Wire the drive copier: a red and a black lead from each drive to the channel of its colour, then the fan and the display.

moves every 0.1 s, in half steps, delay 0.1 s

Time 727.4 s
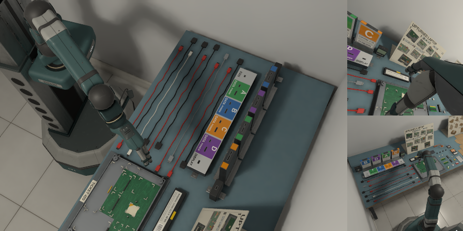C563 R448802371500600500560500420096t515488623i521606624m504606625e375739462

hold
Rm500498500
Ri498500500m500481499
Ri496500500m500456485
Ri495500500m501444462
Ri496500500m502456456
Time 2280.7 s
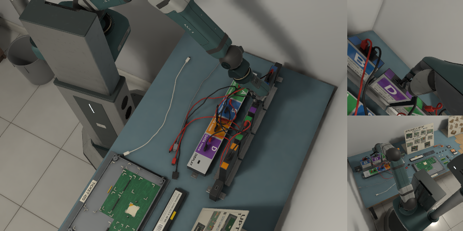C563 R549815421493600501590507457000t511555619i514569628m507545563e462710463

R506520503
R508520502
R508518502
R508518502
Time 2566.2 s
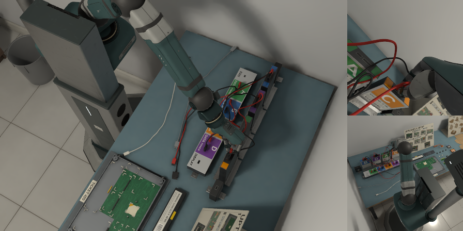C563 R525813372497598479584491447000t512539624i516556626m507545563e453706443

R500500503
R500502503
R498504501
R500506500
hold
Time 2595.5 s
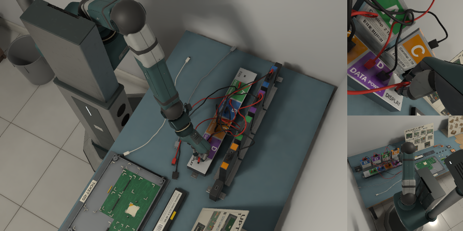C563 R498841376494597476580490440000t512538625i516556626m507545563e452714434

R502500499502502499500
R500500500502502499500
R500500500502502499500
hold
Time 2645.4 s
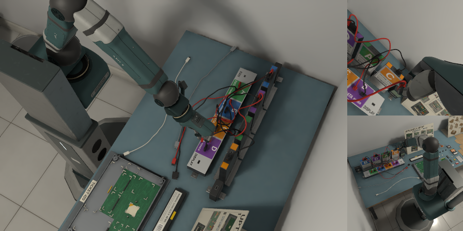C563 R502798378497600495588500452000t513538624i517555626m507545562e419689428

hold
hold
hold
hold
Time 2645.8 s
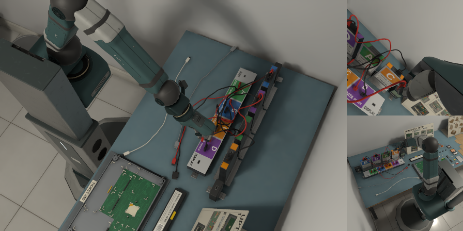C563 R502798378497600495588500452000t513538624i517555626m507545562e419689428

hold
hold
hold
R535496495506510492500
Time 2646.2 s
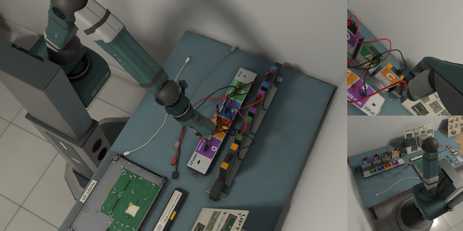C563 R502798378497600495588500452000t513538624i517555626m507545562e419689428

R566494490511518486500
R582498487515522483500
R581502488515522483500
R570520487513518484500
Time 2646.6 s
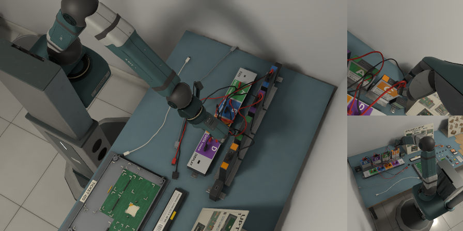C563 R518798376508600504580496440000t513538624i517555626m507545562e428694425

R555540486510514490500
R534554485505510493500
R514556486
R500546487
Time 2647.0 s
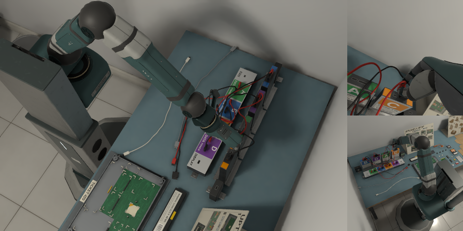C563 R526808373514599508575495434000t513538624i517555626m507545562e436701420

R495534491500502500500
R498520494
hold
hold
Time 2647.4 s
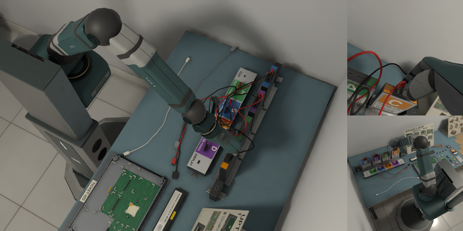C563 R526812372514599508574495433000t513538624i517555626m507545562e438704418

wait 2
R497502500
R499504498499500498500
R500504500
R500504500
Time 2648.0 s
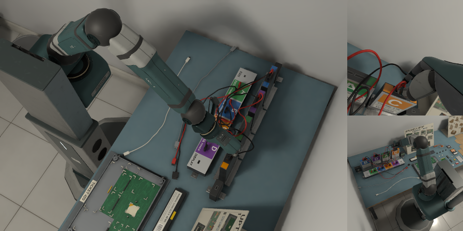C563 R526813371514599507574494433000t513538624i517555626m507545562e438704418

hold
hold
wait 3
R500502500
R500504500
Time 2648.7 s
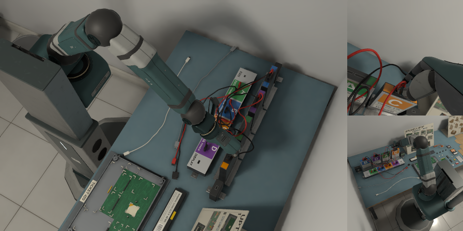C563 R526813371514599507574494433000t513538624i517555626m507545562e439704418

hold
hold
R501502502
R501504502
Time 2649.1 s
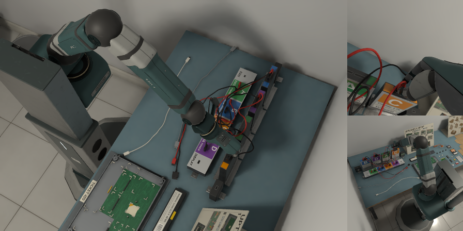C563 R526813371514599507574494433000t513538624i517555626m507545562e439704418

R501506502
R501508502
hold
hold
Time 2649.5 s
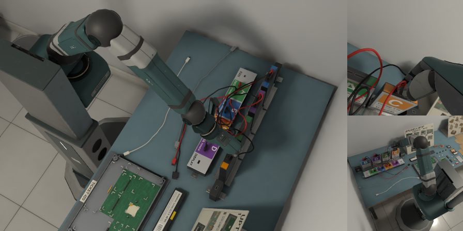C563 R526813371515599507574494433000t513538624i517555626m507545562e439704417

R500502500
R498498501
R498498501
R496498501
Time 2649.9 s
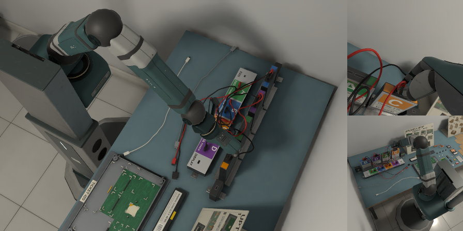C563 R526813371514599507574494433000t513538624i517555626m507545562e439704418

R496500501
R498502501
hold
hold
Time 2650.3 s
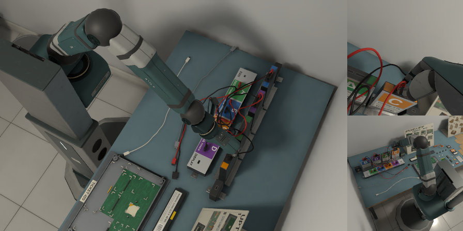C563 R525813372514599507574494433000t513538624i517555626m507545562e438704418

hold
R500502500
hold
R500504500
R500506500
hold
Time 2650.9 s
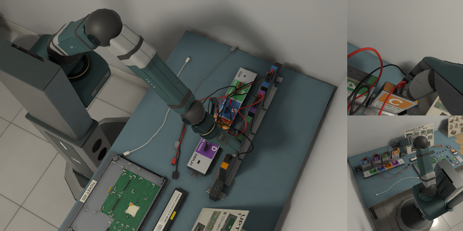C563 R525814371514599507574494433000t513538624i517555626m507545562e439704418

hold
R498502501
R498498501
R500496500
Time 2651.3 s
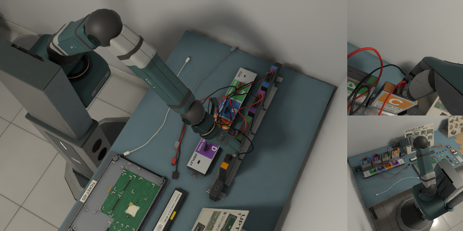C563 R525814372514599507574494433000t513538624i517555626m507545562e439704418

hold
hold
R500502500
hold
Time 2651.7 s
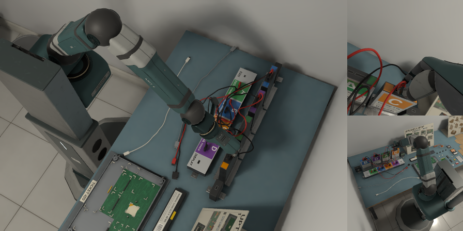C563 R525813371514599507574494433000t513538624i517555626m507545562e438704418

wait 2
R501502502
R501504502
R501504502
R501506502
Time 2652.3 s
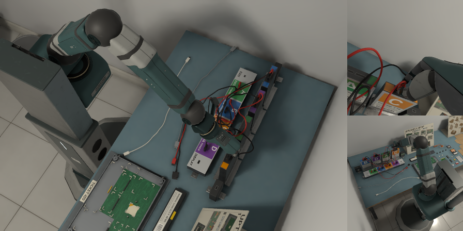C563 R525814372514599507574494433000t513538624i517555626m507545562e439704418

hold
R500506500
hold
hold
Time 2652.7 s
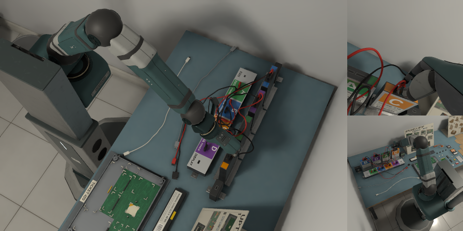C563 R525814372515599507574494433000t513538624i517555626m507545562e439704418

R500502500
R498498501
R498496501
R498496501
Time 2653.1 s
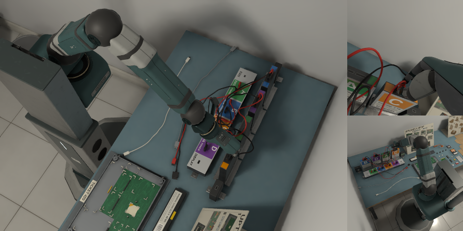C563 R525813372514599507574494433000t513538624i517555626m507545562e438704418

R498500501
hold
R500502500
R500502500
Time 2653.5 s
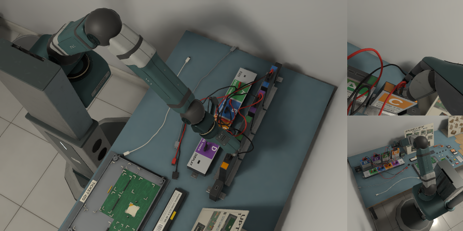C563 R525813372514599507574494433000t513538624i517555626m507545562e438704418

hold
hold
hold
R500504500
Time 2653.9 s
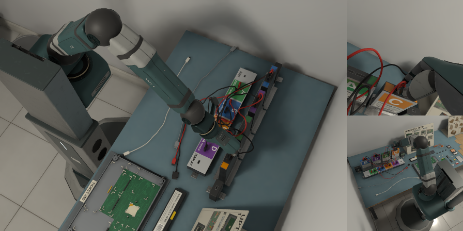C563 R525813372514599507574494433000t513538624i517555626m507545562e438704418

R500506500
R500508500
hold
hold
